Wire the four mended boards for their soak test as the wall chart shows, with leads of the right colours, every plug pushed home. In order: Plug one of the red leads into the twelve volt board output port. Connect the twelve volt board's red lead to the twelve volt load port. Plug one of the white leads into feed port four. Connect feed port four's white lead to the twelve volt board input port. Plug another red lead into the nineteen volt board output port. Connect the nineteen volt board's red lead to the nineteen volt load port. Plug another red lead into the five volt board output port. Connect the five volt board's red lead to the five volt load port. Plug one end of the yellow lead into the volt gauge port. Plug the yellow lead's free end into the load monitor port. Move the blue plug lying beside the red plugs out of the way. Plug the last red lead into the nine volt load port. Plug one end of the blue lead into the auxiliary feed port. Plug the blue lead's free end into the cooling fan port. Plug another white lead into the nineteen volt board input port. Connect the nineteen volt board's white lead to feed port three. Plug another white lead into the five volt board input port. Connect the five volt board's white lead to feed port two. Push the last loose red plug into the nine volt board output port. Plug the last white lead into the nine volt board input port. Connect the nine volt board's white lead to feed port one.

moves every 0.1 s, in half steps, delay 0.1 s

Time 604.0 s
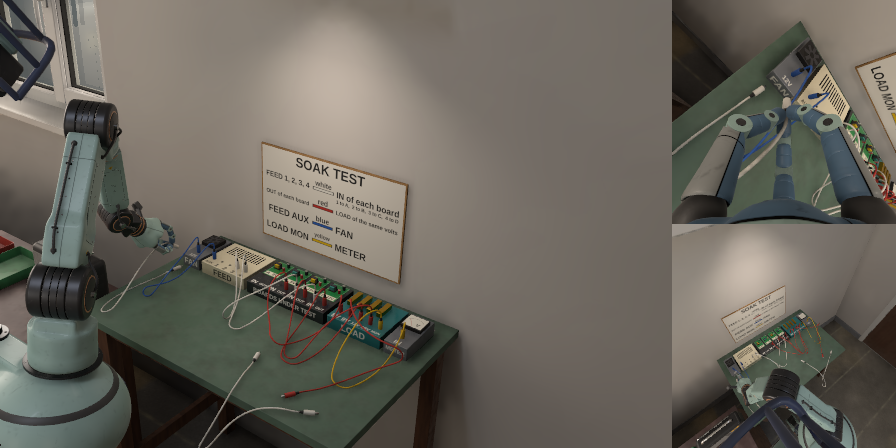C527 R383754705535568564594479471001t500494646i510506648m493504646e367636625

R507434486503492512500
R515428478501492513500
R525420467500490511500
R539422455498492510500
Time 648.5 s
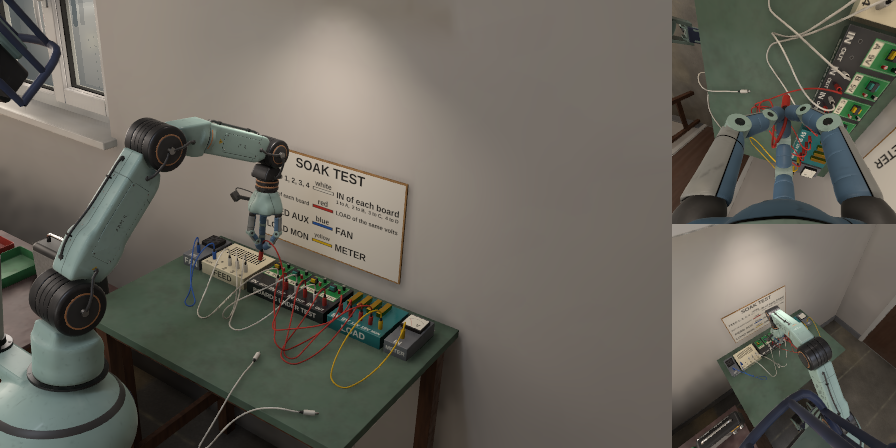C527 R457729662493599487580513558002t500492647i509505647m493504646e407641607

R497552590512552488500
R497560589513554490500
R499574574510556493500
R500586556507554497500
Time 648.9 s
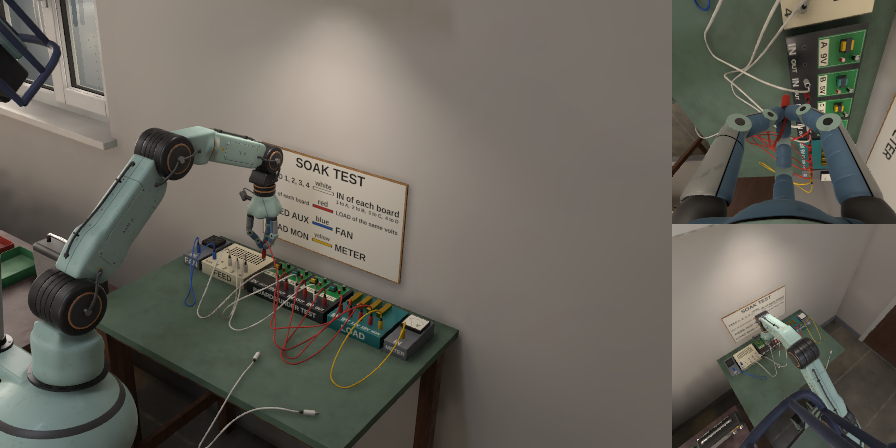C527 R456740682499600496597502523002t500492647i509505647m493504646e409651617

R500582530506540498500
R502568510502522499500
R502542499502510499500
hold
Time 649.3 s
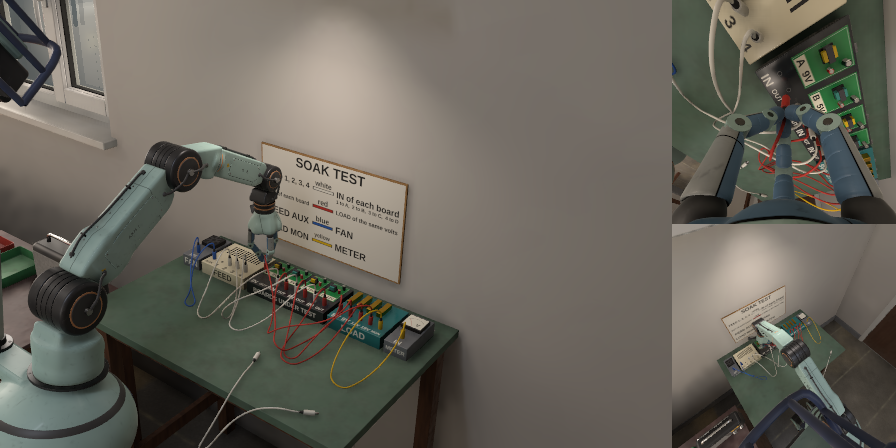C527 R456757690500600499600500493002t500492647i509504647m493504646e411661624

hold
hold
R503508501
R506512504
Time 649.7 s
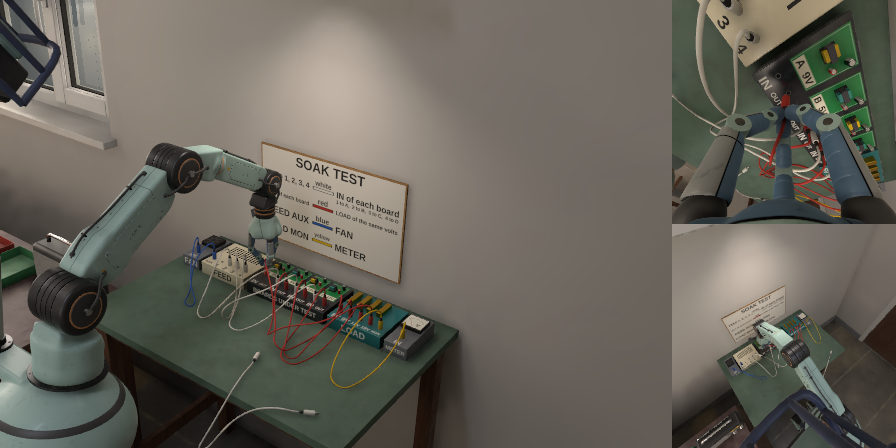C527 R456759690500600500600500491002t500492647i509504647m493504646e412661624

R505510502
R504506498
hold
hold
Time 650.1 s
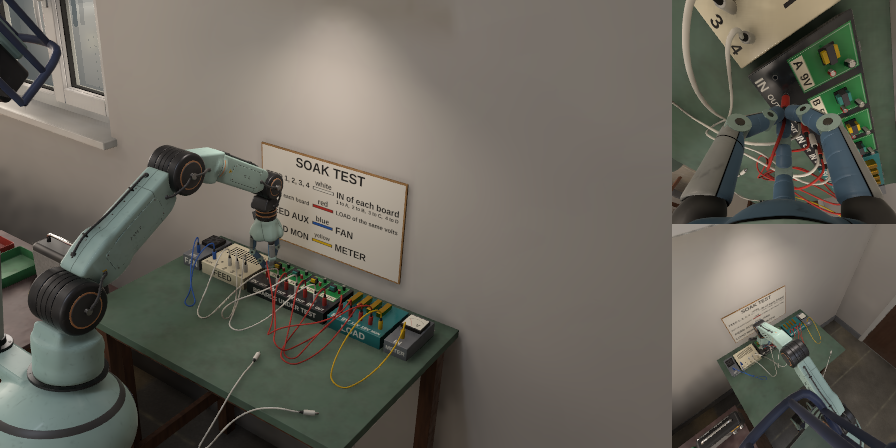C527 R457761691500600500600500491002t500492647i509504647m493504646e412663625

hold
R499506498
R500512496
R501510497
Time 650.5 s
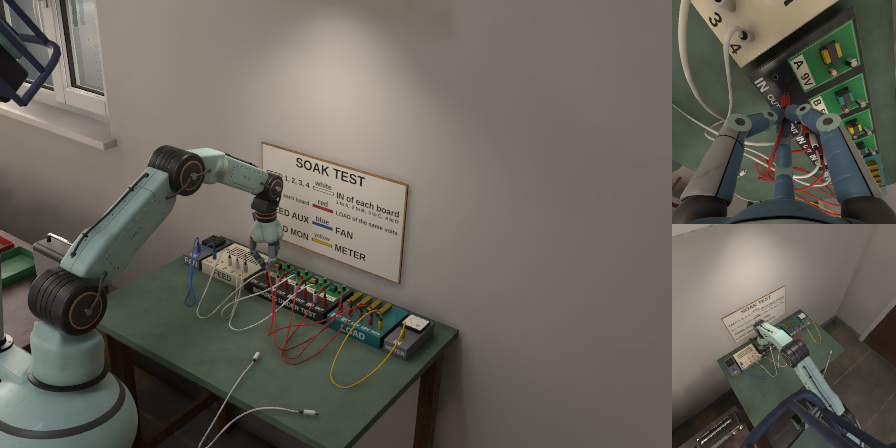C527 R457762690500600500600500491002t500492647i509504647m493504646e412663625

R502508499
hold
Rt500503498i494498497
R500504504t500504497i491497495
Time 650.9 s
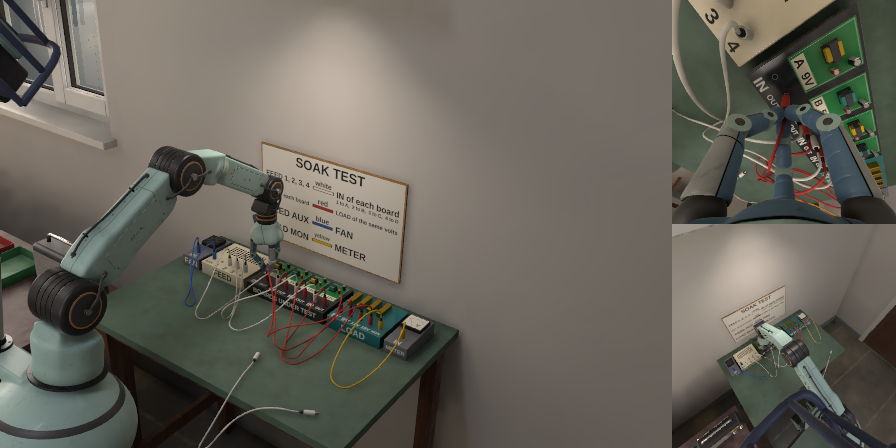C527 R457763690500600500600500491002t500492647i509504647m493504646e413663625

R501504506t500505497i488496494
R501504508t500507496i486495492
R499504509t500508496i486495492
Rt500510496i485495492
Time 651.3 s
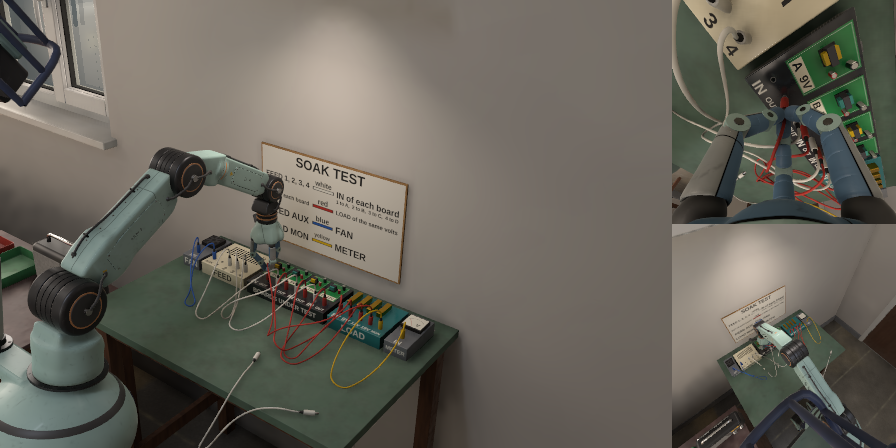C527 R457764691500600500600500491001t500492646i508504646m492504646e413664626

Rt500510496m504498499
Rt500510496m506497498
Rm508495496
R500504500t500508496i486492492m510493495
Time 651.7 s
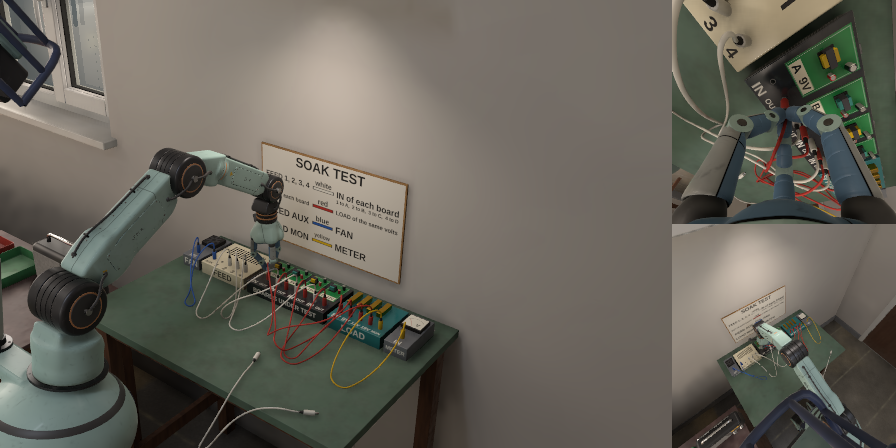C527 R457764692500600500600500491001t500494646i508506647m493505647e413665626

R499508498
R499514498
R499514498
R500514500
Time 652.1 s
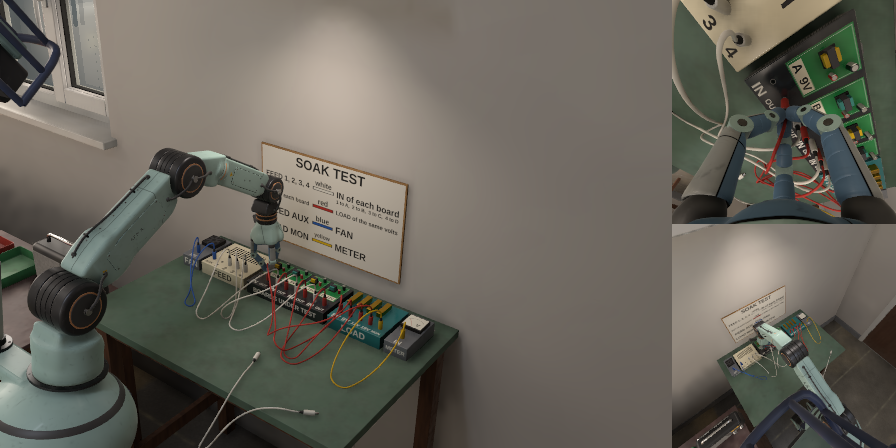C527 R457764691500600500600500491001t500494646i508506647m493505647e413665626

R500516500
R498516501
R498516501t500499499i495495497m503497497
R500518500t500499498i492493495m505495496
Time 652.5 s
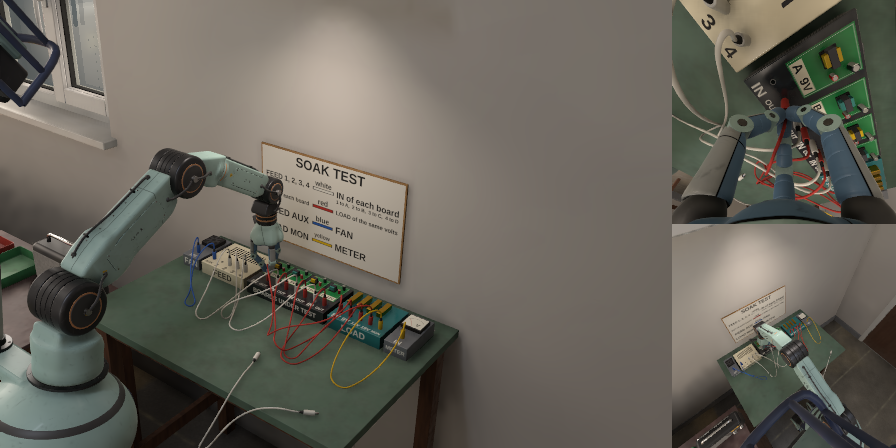C527 R457765691501600500600499491001t500494646i508506647m493505647e413665626

R500518500t500500497i490491493m506495495
R500514500t500502497i488492493m508495494
R500512500t500505498m510497494
R498514501t500509499i488496495m511498495
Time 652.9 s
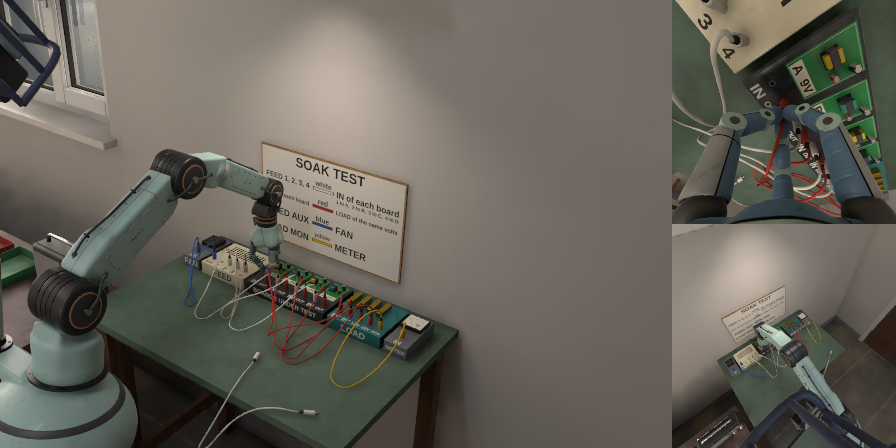C527 R457766691501600500600500491001t500490645i508502646m493502645e413666627

R498516501
R499518498
Ri495497498m504498499
Ri492495496m506497498
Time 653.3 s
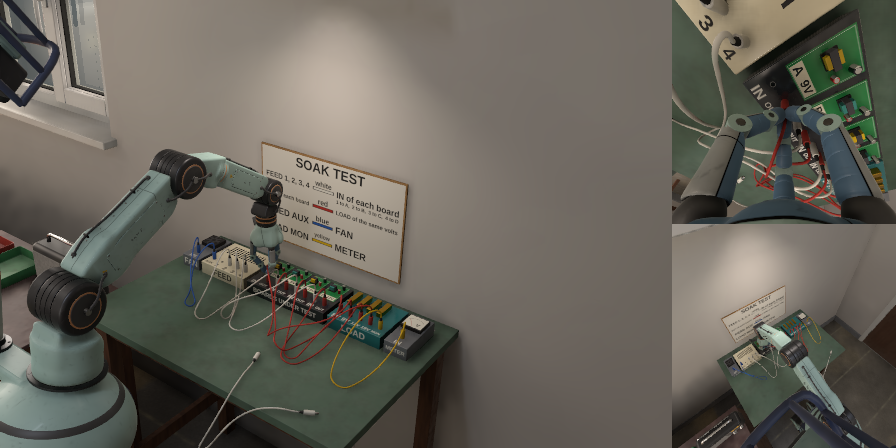C527 R457766692501600501600499491001t500494646i508505647m493505646e413666627

Ri490493495m507495497
Ri489492494m509494495
R502516499i489491494m511492494
R502504499i489490493m512492493
R499494498
R499494498i496497498m503499498
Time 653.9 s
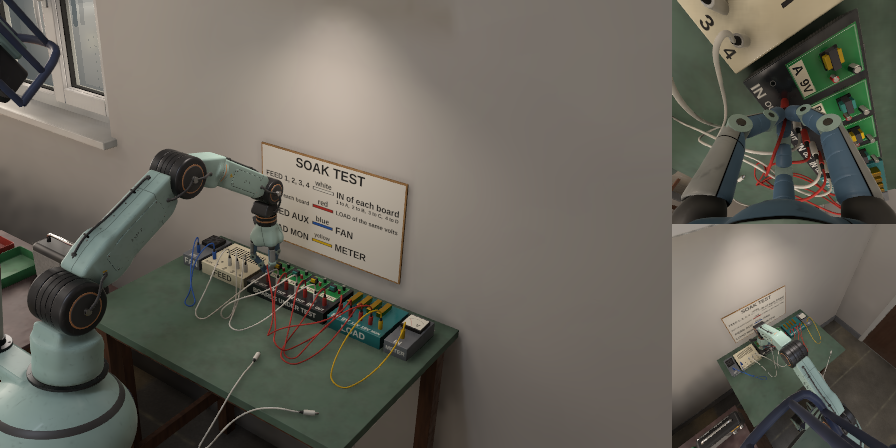C527 R457766691500600500600500491001t500493647i509504647m493504647e413666626

Rt500506498i493498496m504498497
Ri492498495m503498498
Ri489496494m502498498
Rt500494499i505504500m493503500
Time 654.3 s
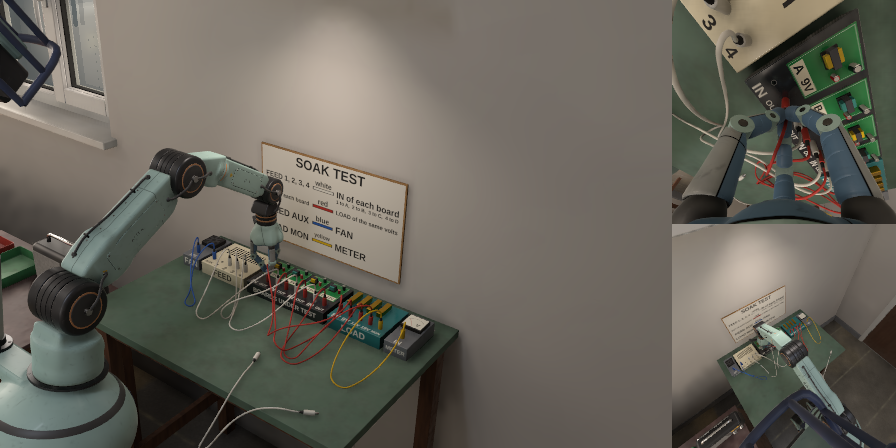C527 R457765691500600500600500491000t500495647i508505647m492505647e413665626

Rt500492499i507504500
Rt500491499m493504500
Rt500489501i508504500m495503500
Ri509505501
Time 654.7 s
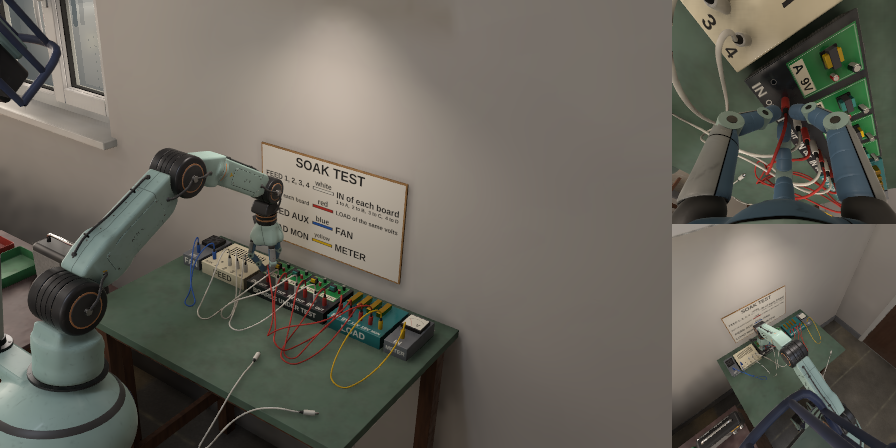C527 R457765691500600500600500491015t500486645i514508646m486508646e413665626

Ri510505501m498501500
Ri510506501
Ri510506501
Ri511506501
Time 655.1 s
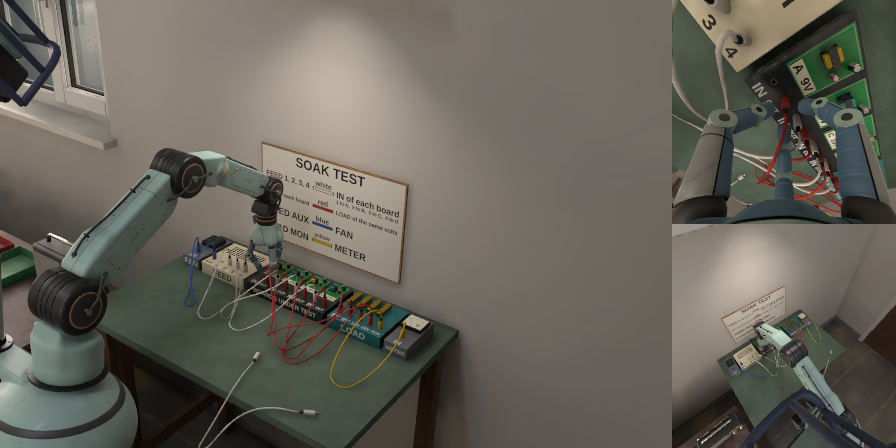C527 R457765691500600500600500491030t500479647i525515647m484510646e413665626

Ri511506500
Ri511506499
Ri510506499
Ri511506499
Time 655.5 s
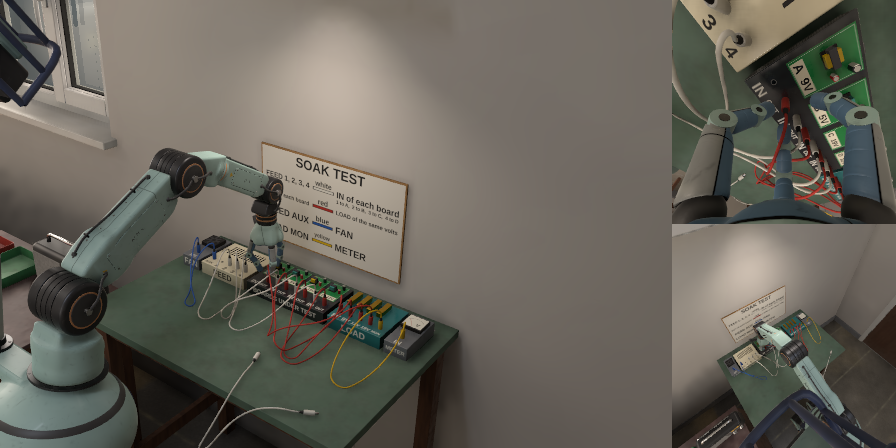C527 R457765691500600500600500491040t500479647i538522648m484510646e413665626

R502496504
R509474511
R515448520
R516424517
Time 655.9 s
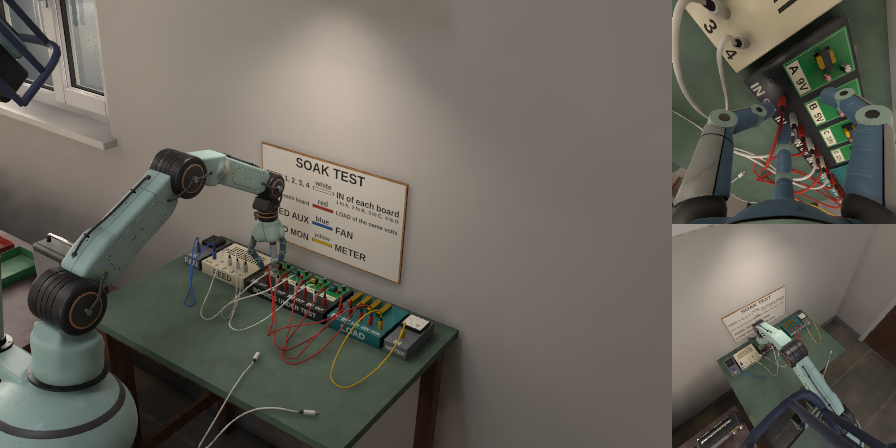C527 R458761693500600500600500491046t500479647i547527647m484510646e413665626

R516414502498502501500
R518436460498508501500
R519468422500514500500
R518488405500516500500
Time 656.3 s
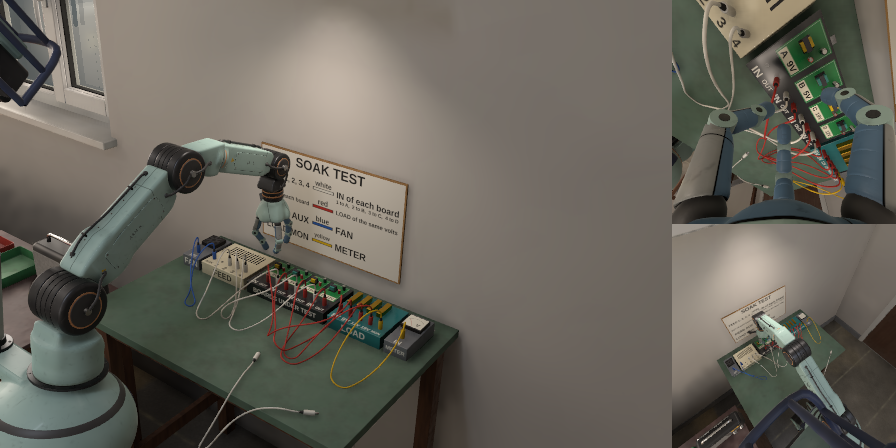C527 R462746688500600500599500487047t500479647i547527647m484510646e413661623

R518498401500516500500
R519502398500516500500
R519502398498518501500
R519502398498518501500
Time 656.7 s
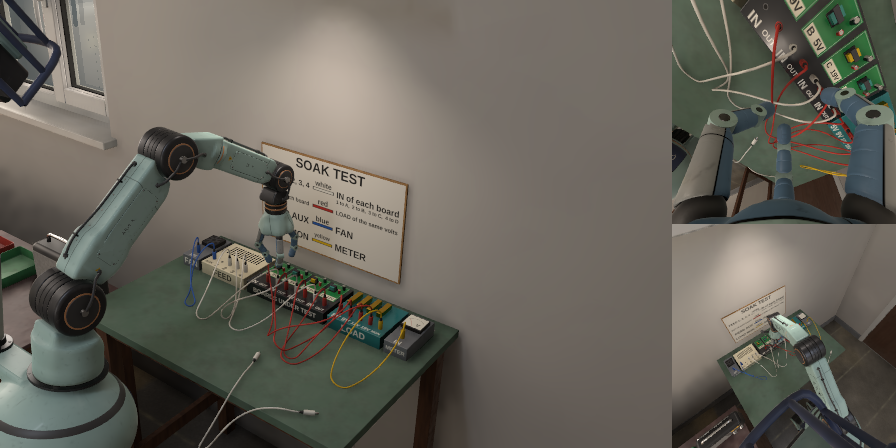C527 R466745666500600501597500475047t500479647i547527647m484510646e412647610

R519502398498520501500
R518500401498520501500
R518500401498522501500
R518502401500522500500
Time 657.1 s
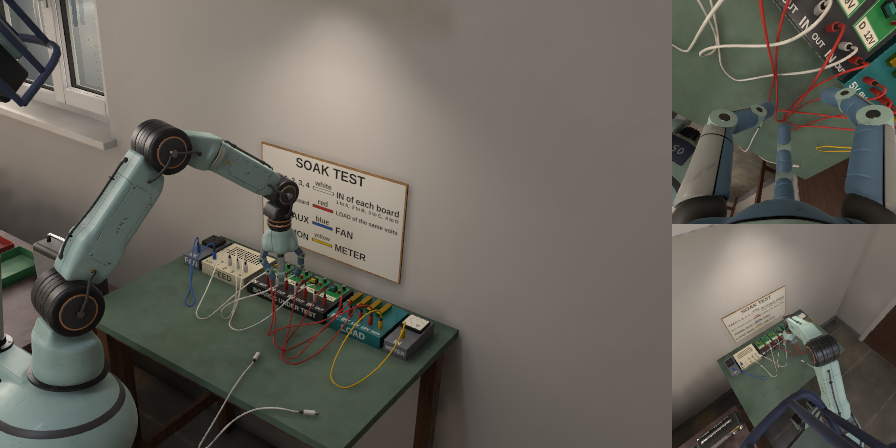C527 R470746644500600500592500460047t500479647i547527647m484510646e411639600

R519502398499522498500
R519502398497524499500
R517502399498524501500
R518502401498524501500
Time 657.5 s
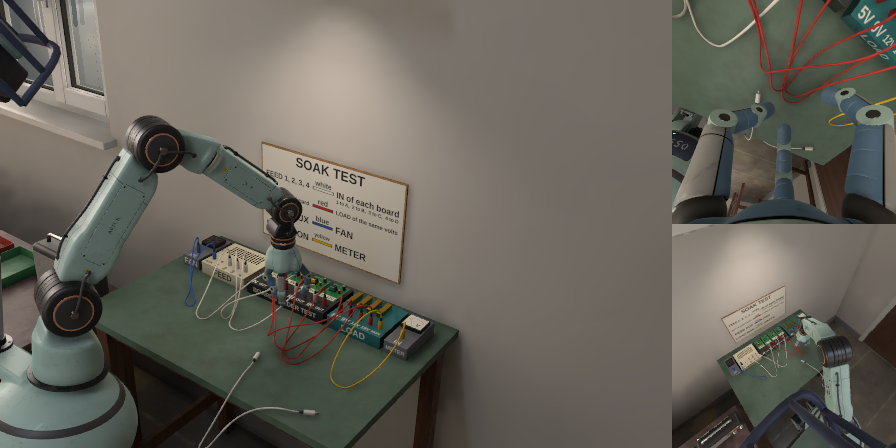C527 R474746622500600500583500444047t500479647i547527647m484510646e411634590

R519500398498526501500
R520502400498526501500
R519502398497526499500
R517502399497528499500
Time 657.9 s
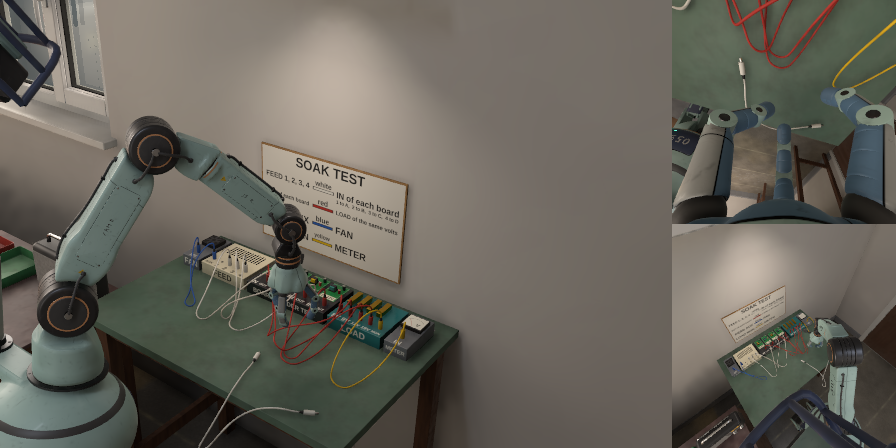C527 R478747599500600500570501429047t500479647i547527647m484510646e412631582

R518502401500528500500
R518504401500526500500
R519508403497526499500
R517530412497524499500
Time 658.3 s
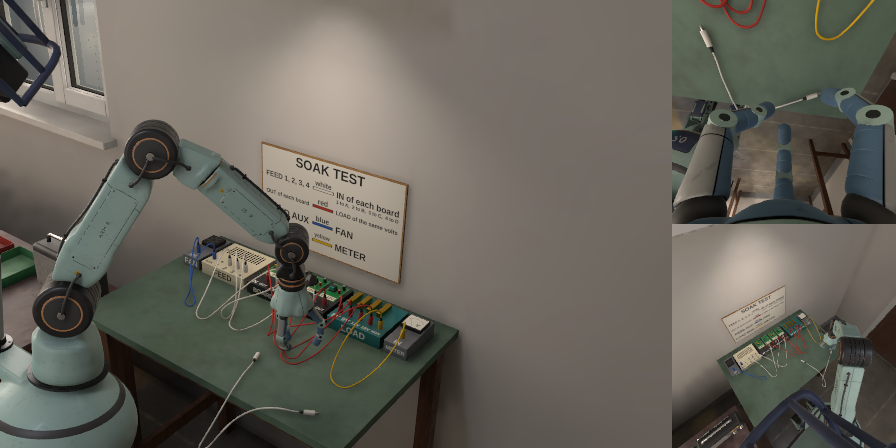C527 R482747577500600501554501416047t500479647i547527647m484510646e414631574

R514556426498520501500
R508580457498512501500
R504592483
R500584496499502498500
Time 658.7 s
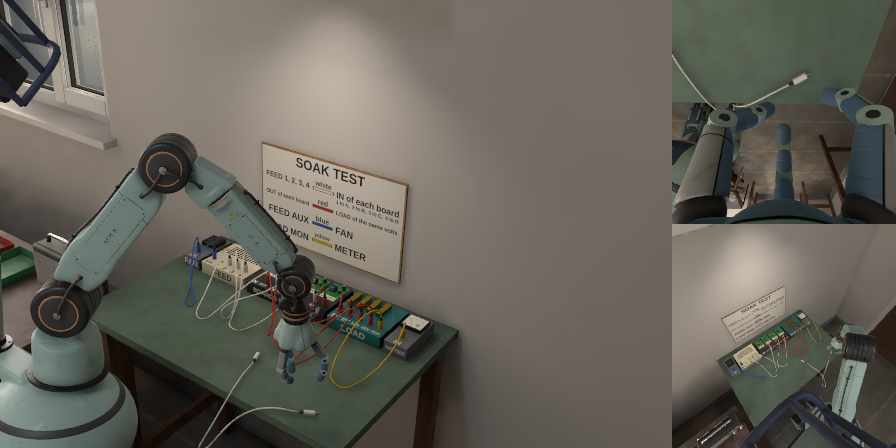C527 R484761564499600500543500410047t500479647i547527647m484510646e422635569

R500564500
R498538501
hold
hold
